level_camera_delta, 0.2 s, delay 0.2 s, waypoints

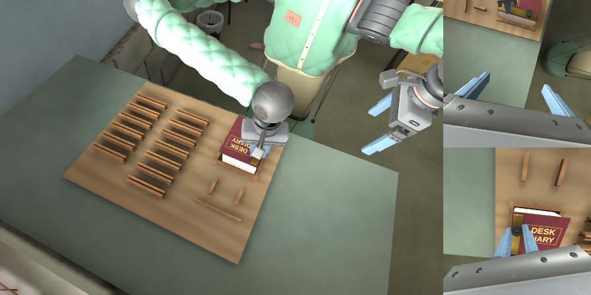R 118 603 362, 0 100 0, -100 0 9, 22. L 356 456 339, -22 97 10, 41 0 91, 110. Base. Camera 1530, 2 85 53, 100 -2 0

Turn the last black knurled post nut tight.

R500500500500588500478 L500500500500499499500 B500500500
